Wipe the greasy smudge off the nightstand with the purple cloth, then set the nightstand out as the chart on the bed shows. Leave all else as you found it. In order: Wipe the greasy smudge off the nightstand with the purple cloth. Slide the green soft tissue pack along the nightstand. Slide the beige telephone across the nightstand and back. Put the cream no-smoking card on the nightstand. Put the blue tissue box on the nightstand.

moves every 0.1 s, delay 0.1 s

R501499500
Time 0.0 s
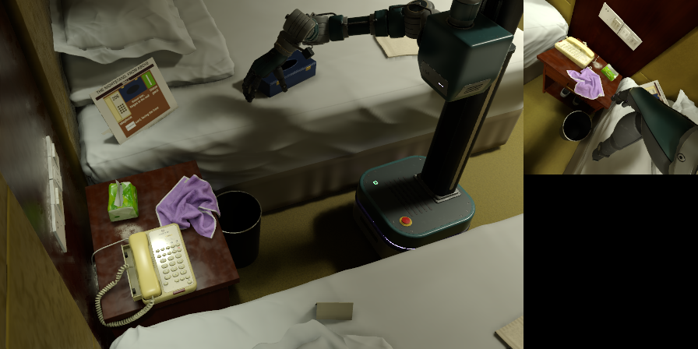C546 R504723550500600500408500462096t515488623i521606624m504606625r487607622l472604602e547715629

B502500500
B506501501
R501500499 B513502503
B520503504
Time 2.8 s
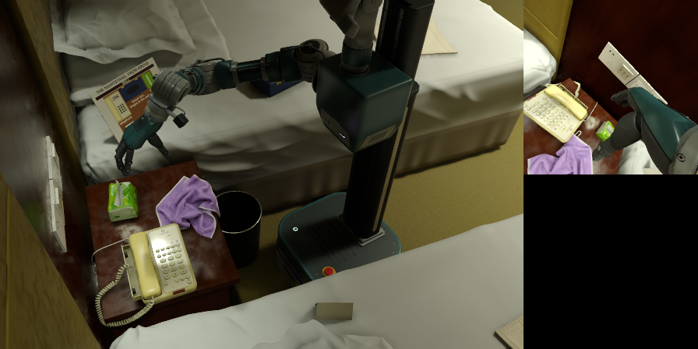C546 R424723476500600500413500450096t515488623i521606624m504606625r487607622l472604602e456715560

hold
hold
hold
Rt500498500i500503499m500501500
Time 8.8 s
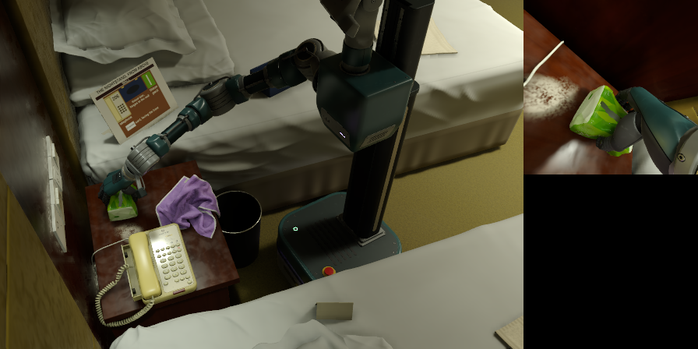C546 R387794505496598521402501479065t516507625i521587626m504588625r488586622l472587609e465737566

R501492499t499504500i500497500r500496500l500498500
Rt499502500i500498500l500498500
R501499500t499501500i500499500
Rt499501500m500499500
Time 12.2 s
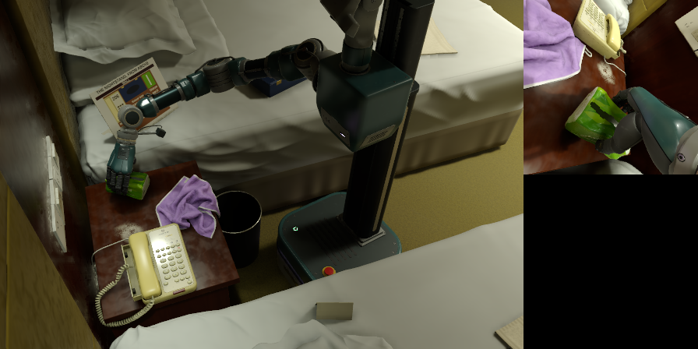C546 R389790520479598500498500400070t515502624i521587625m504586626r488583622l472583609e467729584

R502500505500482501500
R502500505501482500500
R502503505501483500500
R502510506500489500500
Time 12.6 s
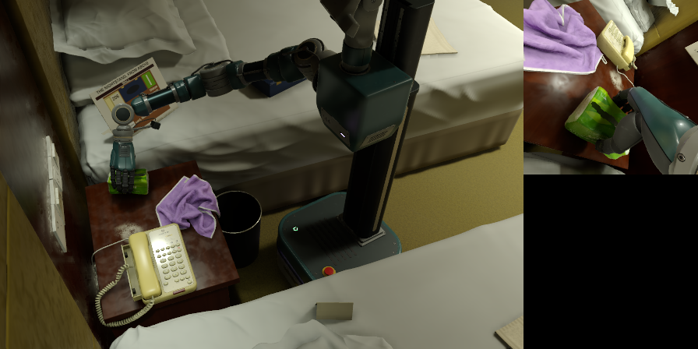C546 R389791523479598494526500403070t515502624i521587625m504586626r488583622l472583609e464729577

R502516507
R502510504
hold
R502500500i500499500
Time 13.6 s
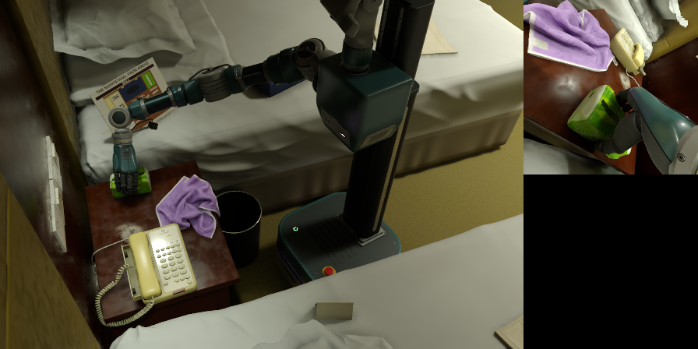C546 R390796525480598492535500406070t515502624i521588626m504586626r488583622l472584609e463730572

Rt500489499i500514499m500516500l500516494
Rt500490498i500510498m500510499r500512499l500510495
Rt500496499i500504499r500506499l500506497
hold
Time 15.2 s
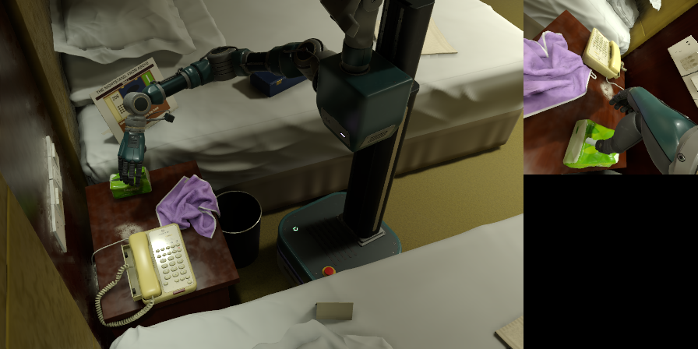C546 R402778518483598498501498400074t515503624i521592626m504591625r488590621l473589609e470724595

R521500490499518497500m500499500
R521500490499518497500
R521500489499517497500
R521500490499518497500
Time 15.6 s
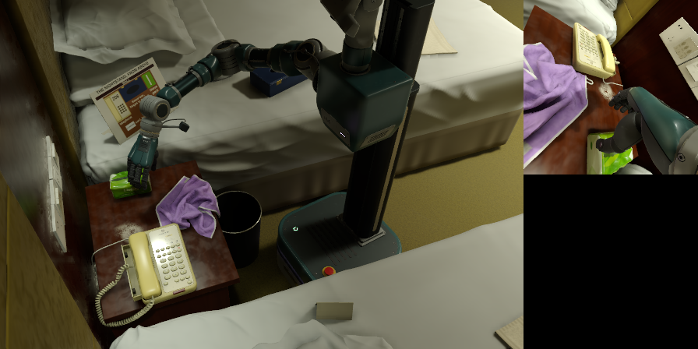C546 R411778514487599500474497403070t515504624i521589625m504590625r488590621l473589609e473723601

R522500490499518497500
R521500490498518497500
R521501490498518497500
R521500490499518497500
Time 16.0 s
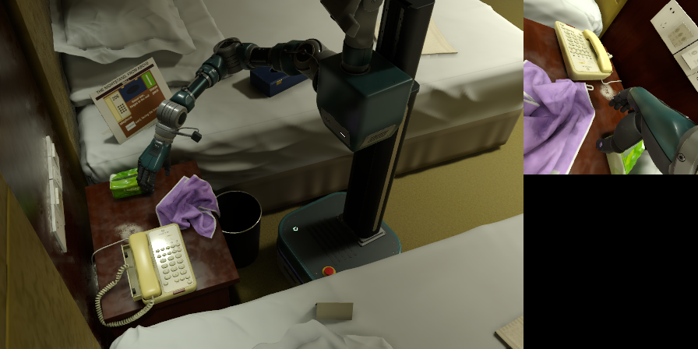C546 R420778510491600501450497414070t515504624i521589625m504590625r488590621l473589609e475723603

R521500490499518497500e500507496
R521500489499518497500e499508494
R521501490499518497500e498509492
R521501490499518497500
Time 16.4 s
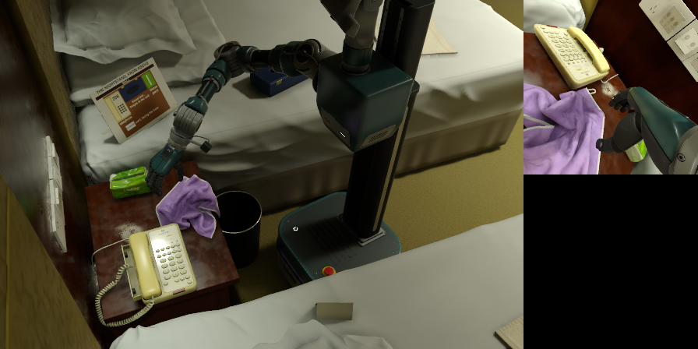C546 R429779506496600501428498430070t515504624i521589625m504590625r488590621l473589609e475727601

R521500490499517497500
R516500493500513498500
hold
R502499499500501500500
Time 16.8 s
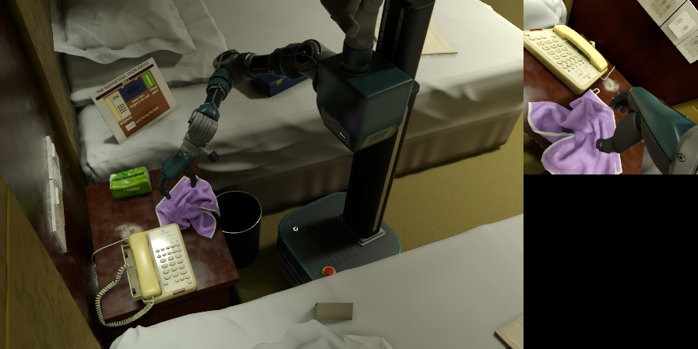C546 R437779502500600501414500450070t515504624i521589625m504590625r488590621l473589609e474732597

hold
hold
R500514499
R500535499
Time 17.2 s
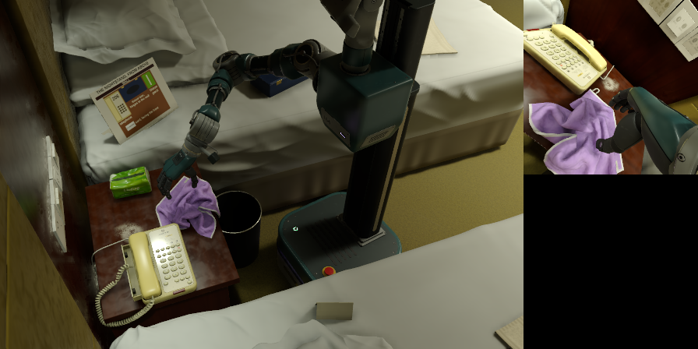C546 R437779502500600500413500451070t515504624i521589625m504590625r488590621l473589609e474732596

R501540499
R501527499
R501517500
R500515500
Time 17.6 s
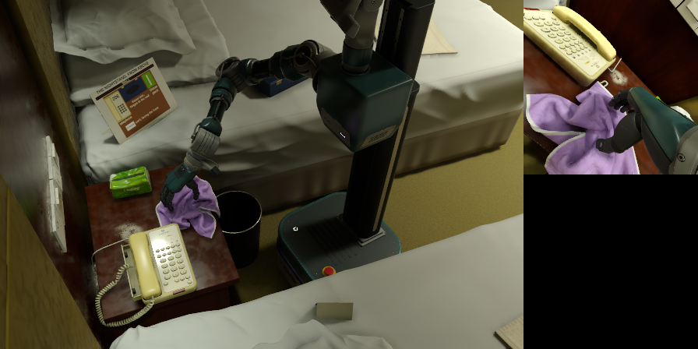C546 R437793501500600501413500450070t515504624i521589625m504590625r488590621l473589609e476737595

R501511499
hold
hold
Ri500499500r500499500l500501500
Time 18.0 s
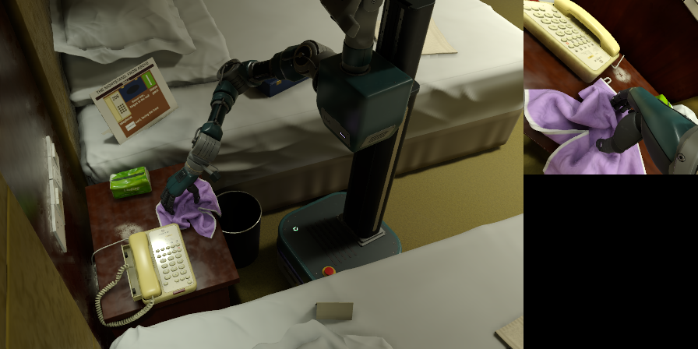C546 R437797501500600500413500450070t515504624i521589625m504590625r488590621l473589609e477739595

R500499500t500505500i500495500m500495500r500495500l500497500
hold
Rt500505500i500495500m500495500r500495500l500497500
Rt500505500i500495500m500495500r500495500l500496500
Rt500505500i500495500m500495500r500495500l500496500
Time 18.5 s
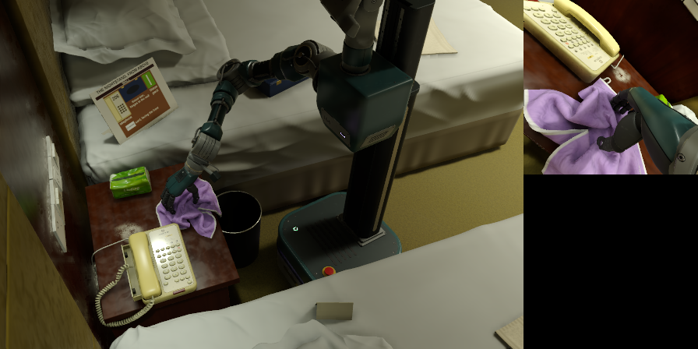C546 R437797501500600500413500450061t515508624i521584625m504585625r488585621l473586609e477739595

Ri500495500m500495500r500495500l500496500
Rt500504500i500495500m500495500r500495500l499497500
Rt500504500i500495500m500495500r500495500l499496500
Rt500504500i500495500m500495500r500495500l500496500
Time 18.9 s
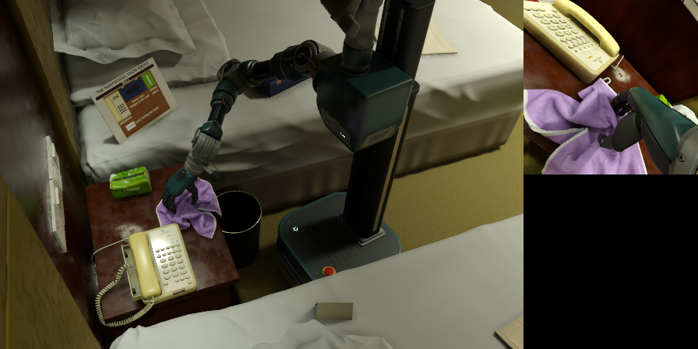C546 R437797501500600500413500450051t515513624i521578625m504579626r488579621l473581609e477739595

Rt500504500i500495500m500495500r500495500l500496500
Rt500504500i500495500m500495500r500495500l500496500
Rt500504500i500495500m500494500r500495500l500496500
Rt500505500i500495500m500494500r500495500l500496500
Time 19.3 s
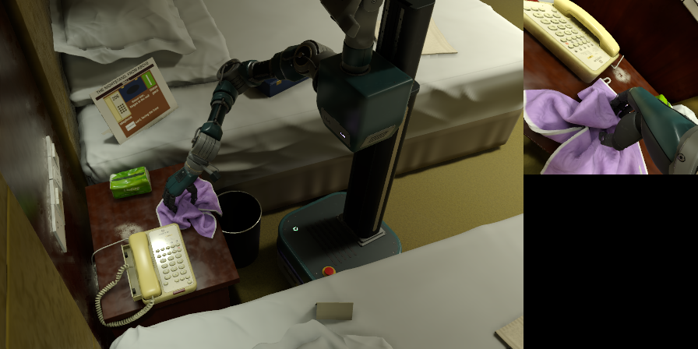C546 R437797501500600500413500450040t515517624i521572625m504573626r488573621l472576609e477739595

Rt500505500i500495500m500494500r500495500l500496500
Rt500505500i500495500m500494500r500495500l500495500
Rt500505500i500495500m500494500r500495500l500495500
Rt500505500i500495500m500494500r500495500l500495500
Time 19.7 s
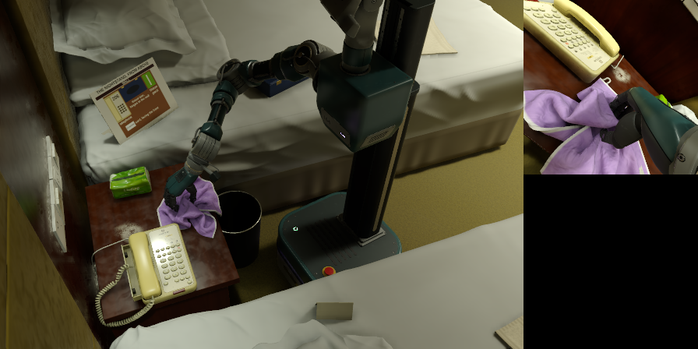C546 R437797501500600500413500450029t515522624i521566625m504566626r488567621l472571609e477739595

Rt500505500i500495500m500494500r500495500l500494500
Rt500505500i500495500m500494500r500495500l500494500
Rt500506500i500495500m500494500r500495500l500494500
Rt500506500i500495500m500494499r500495500l500494500
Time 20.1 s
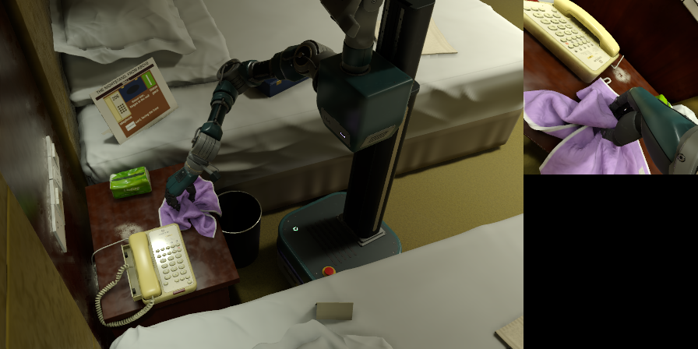C546 R437797501500600500413500450017t515527625i521560625m504559626r488561621l472564609e477739595

Rt500506500i500495500m500494499r500495500l500494500
Rt500506500i500495500m500494500r500495500l500494500
Rt500506500i500495500m500495500r500495500l500494500
Rt500507500i500494500m500494500r500495500l500494500
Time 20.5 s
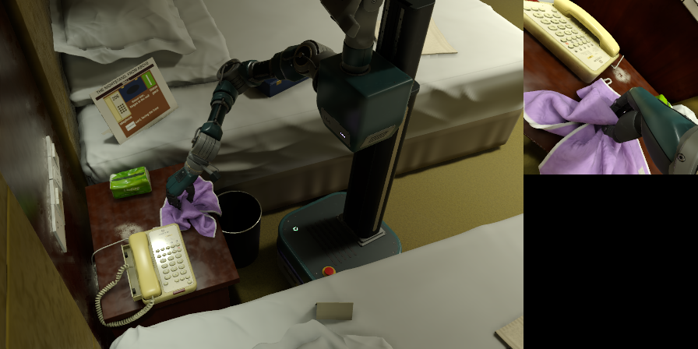C546 R437797501500600500413500450005t515533625i521554626m504552626r488555622l472557610e477739595

Rt500508499i500494499r500495500l501494500
Rt500509499i500494498r500495500
Rt501516495i500492497m500495497
Rt503531487i498484493m501490494
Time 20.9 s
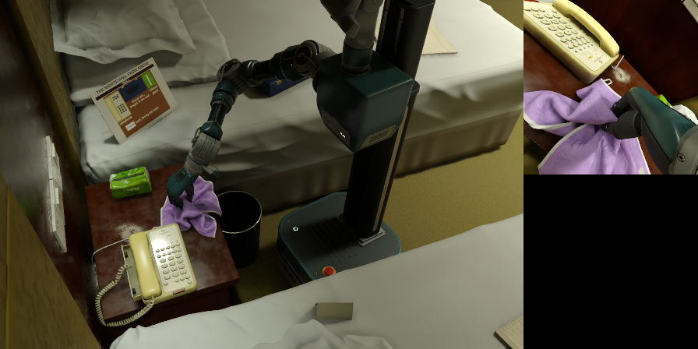C546 R437797501500600500413500450001t515535626i521551626m504550627r488549622l472550610e477739595

Rt505543477i497477489m502486492
Rt505544475i495476488m502486492
hold
hold
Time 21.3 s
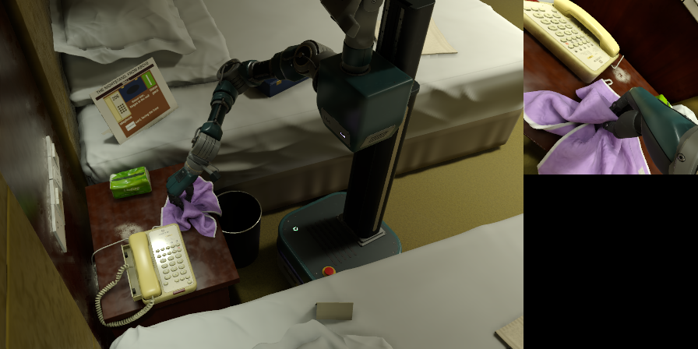C546 R437797501500600500413500450000t515539625i523551626m503548626r488547622l473549610e477739595

Ri496475487
hold
R497491498499502500500
R492480497499505500500
R488472495500507500500
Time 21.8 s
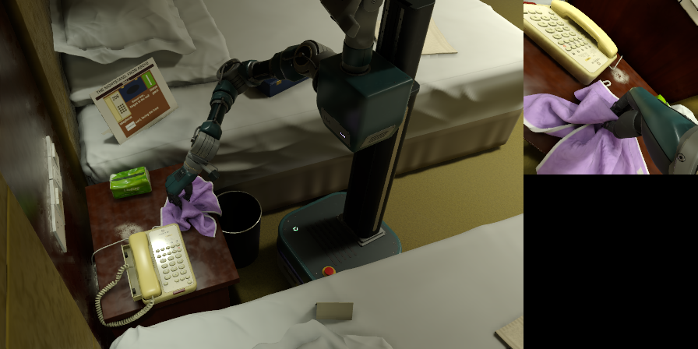C546 R436795501500600500412500452000t514539625i522551626m503549626r488547622l473549610e477739595

R488471495500507500500
R491479497500505500500
hold
R501498499
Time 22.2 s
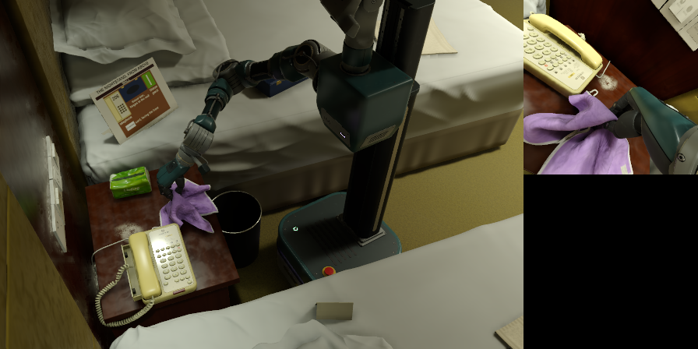C546 R431785499500600500408500460000t514539625i522551626m503549626r488547622l473549610e474737591

R501499499500500501500
hold
hold
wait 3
R483504492500502500500e494501487
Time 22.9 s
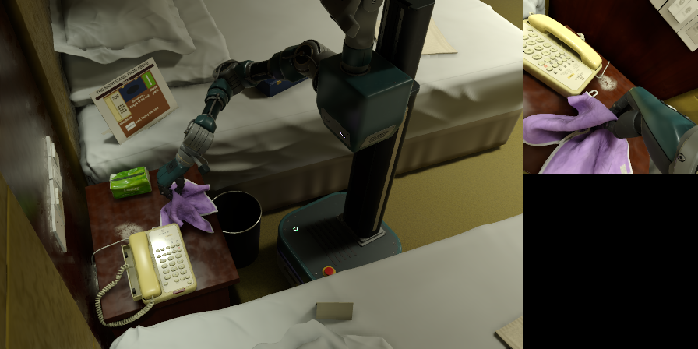C546 R431785499500600500408499460000t514539625i522551626m503549626r488547622l473549610e474737591

R465509483500504500500e490504473
R458512479500504500500e489506467
R460512481500504500500
R470512486
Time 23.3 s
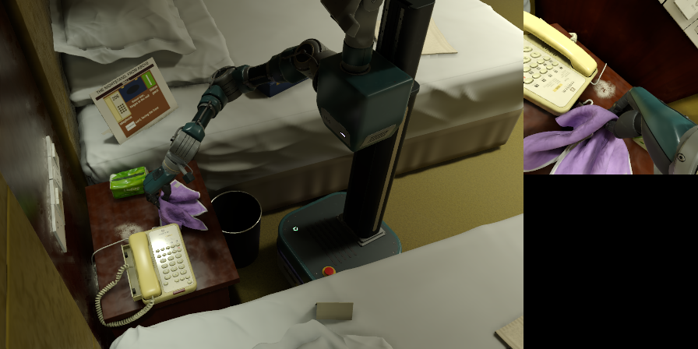C546 R419788493500600500407500464000t514539625i522551626m503549626r488547622l473549610e471739582

R482514491500502501500
R492515497
R498514499
R501509500
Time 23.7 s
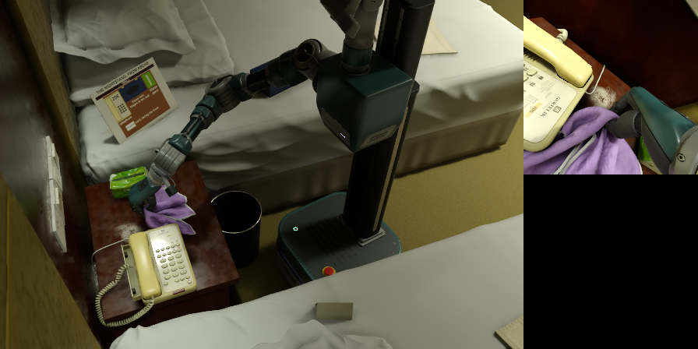C546 R410795489500600500406500467000t514539625i522551626m503549626r488547622l473549610e469741573

hold
hold
hold
hold
R497501498
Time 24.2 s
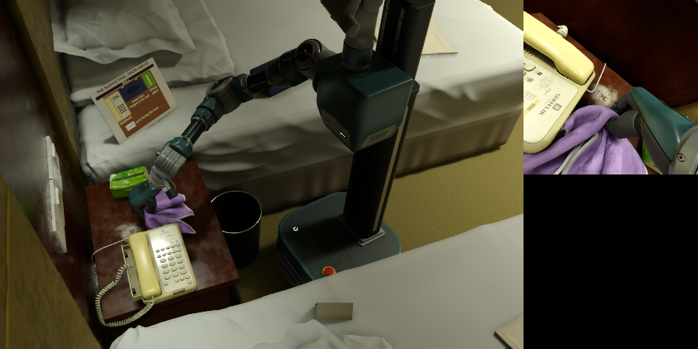C546 R410797489500600500406500467000t514539625i522551626m503549626r488547622l473549610e470742573

R486502494
R475502490
R470502489
R469502489500500500500
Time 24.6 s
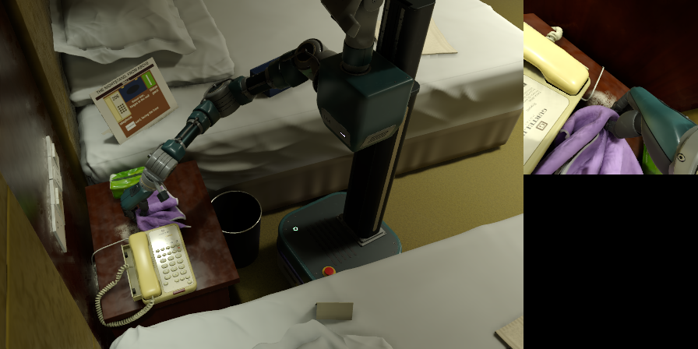C546 R402797486500600500406500467000t514539625i522551626m503549626r488547622l473549610e468742568

R469503489
R470503489
R470503489500500500500
R475503488
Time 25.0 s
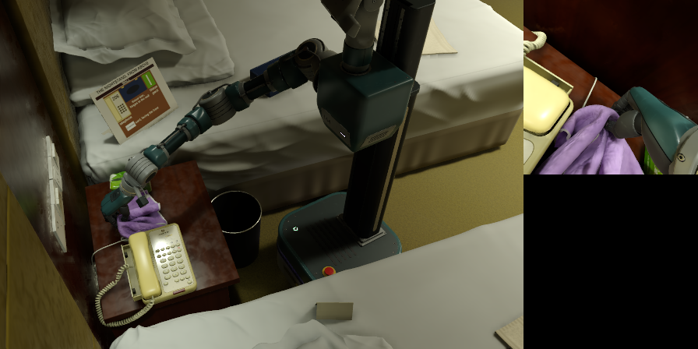C546 R388797481500600500406500466000t514539625i522551626m503549626r488547622l473549610e465739555

R491503482
R509503482
R523503493
R531503506
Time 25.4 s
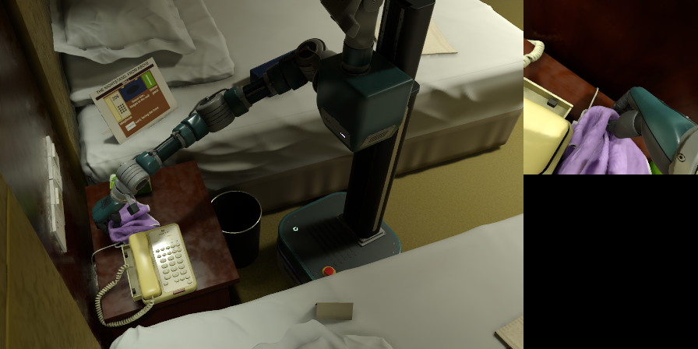C546 R386797475500600500406500466000t514539625i522551626m503549626r488547622l473549610e464736544

R534503512
R534503512
R534504512
R534504511
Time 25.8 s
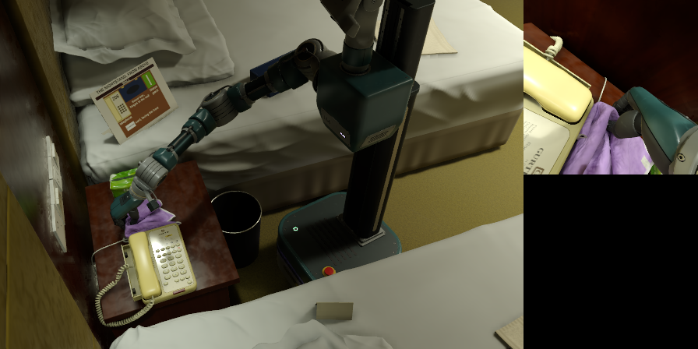C546 R399797479499600500406499466000t514539625i522551626m503549626r488547622l473549610e467742557

R534504509
R527505503501500499500
R505505495
R486505487
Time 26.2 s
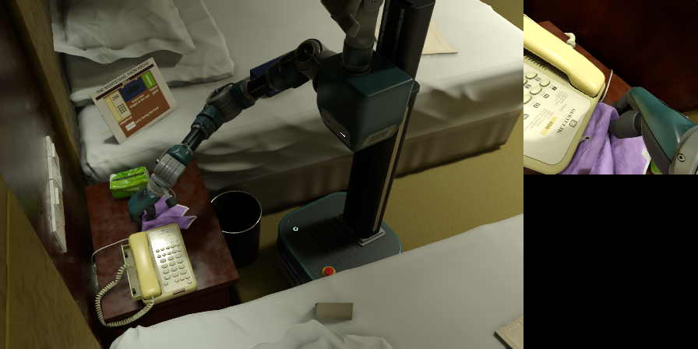C546 R410797481499600500406499467000t514539625i522551626m503549626r488547622l473549610e470745566

R475504486
R471504488
R469504489
R469504489
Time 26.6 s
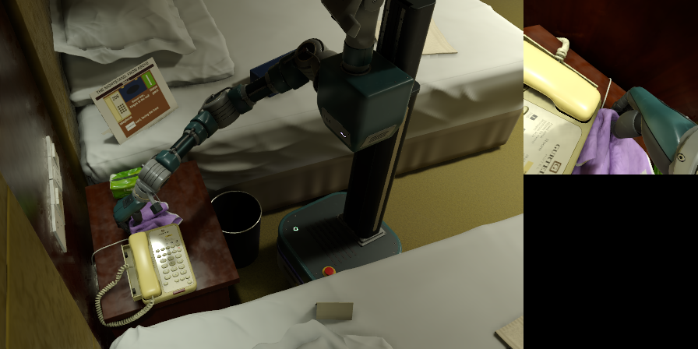C546 R399797475500600500406500466000t514539625i522551626m503549626r488547622l473549610e468743556

R469503489
R472503494
R479503507
R491502519
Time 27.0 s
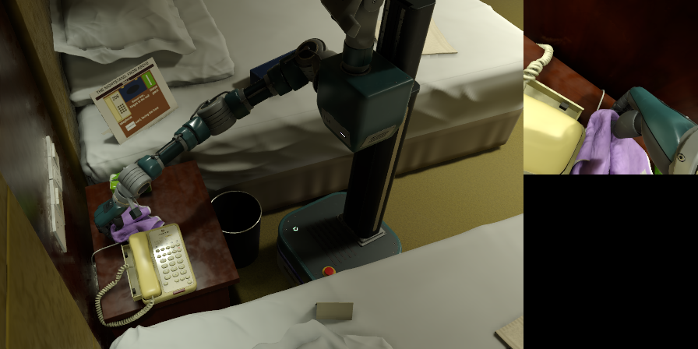C546 R386797472500600500406501466000t514539625i522551626m503549626r488547622l473549610e465738542

R509502521
R525503517
R533503513
R534503512
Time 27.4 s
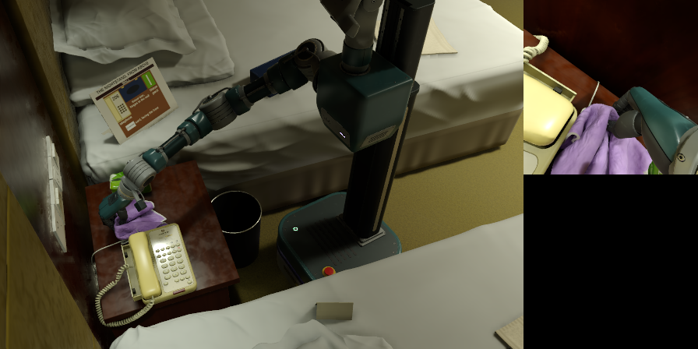C546 R391797479500600500406500466000t514540625i522551626m503549626r488547622l473549610e466740551

R534504512
R534504512
R534504512
R531504511
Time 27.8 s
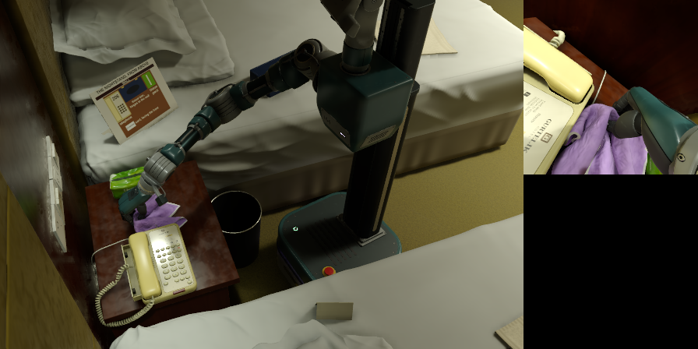C546 R404797484499600500406499466000t514540625i522551626m503549626r488547622l473549610e469745564

R519504507
hold
hold
hold
R514484506
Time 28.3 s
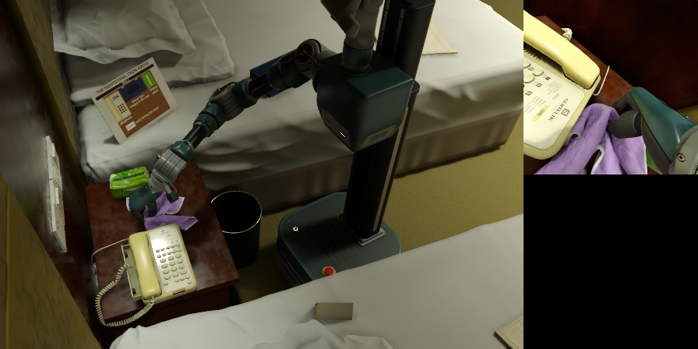C546 R410797486500600500406500466000t514540625i522551626m503549626r488547622l473549610e472746569

R526466513
R534462518
R540470520e504490532
R545483523e508491534
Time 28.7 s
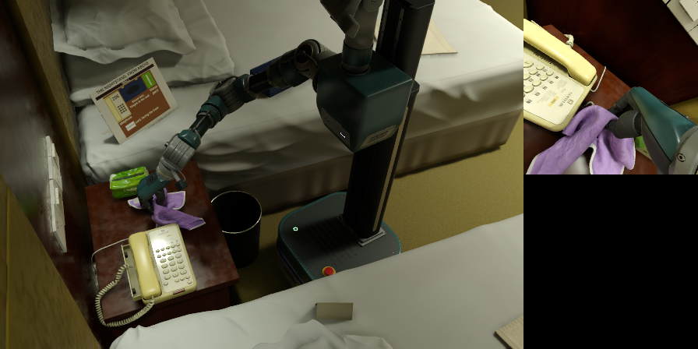C546 R419787491500600500406500467000t514539625i522551626m503549626r488547622l473549610e472744578

R548493524
R546505523
R540514520
R525526513
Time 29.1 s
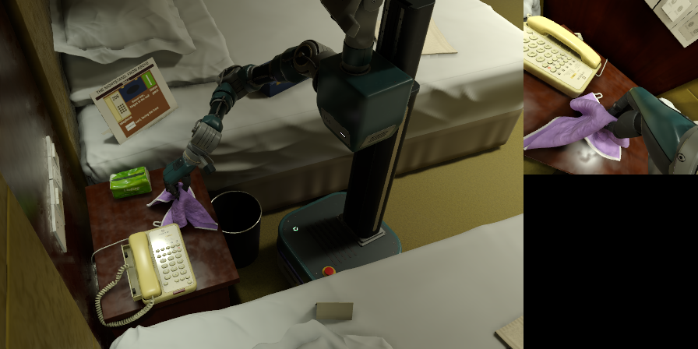C546 R439783501500600500406500467000t514539625i522551626m503549626r488547622l473549610e478742591

R511532505
R503523501
hold
hold
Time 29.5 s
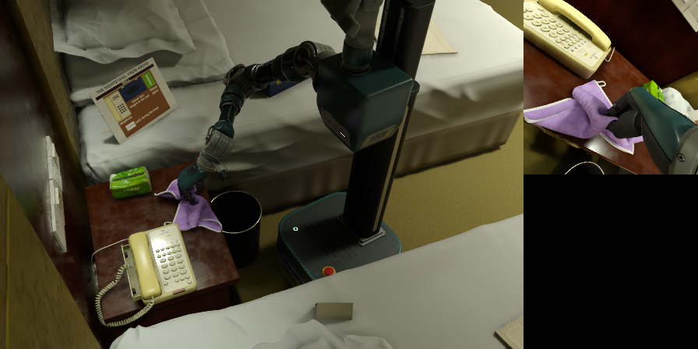C546 R445794504501600500406501467000t514539625i522551626m503549626r488547622l473549610e482745595

hold
hold
hold
R500500500
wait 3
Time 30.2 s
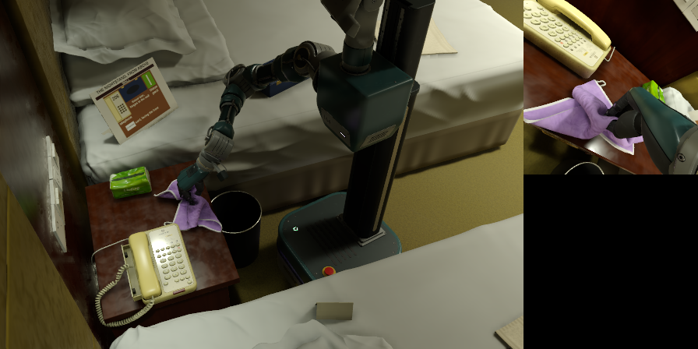C546 R445794504501600500406501467000t514539625i522551626m503549626r488547622l473549610e482745595

hold
Rt506541478i496476488m502487493l499500500
Rt504527487i498487494m501497496r499507501l498507501
Rt502500497i499507499m501512500r499516501l497517501
Rt500483500i499517500m500521499r499524500l500523500
Rt501479500i499520499m501519499r500519500l501519499
Rt501479501i499518499m501515499r501511499l502510499
